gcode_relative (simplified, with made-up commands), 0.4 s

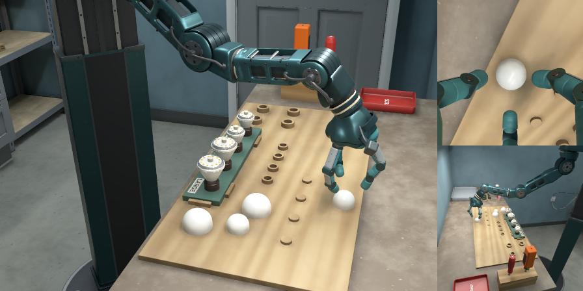R 591 322 71, 0 0 -100, -72 -70 0, 56, tips 0 -37 153, 31 18 152, -31 18 152. Base. Camera 1313 -286 642, -81 36 -47, 42 91 -3

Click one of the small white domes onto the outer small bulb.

G91 G1 X0.4 Y-1.2 Z-20.4 A0.0 B0.0 C0.0 S56.8
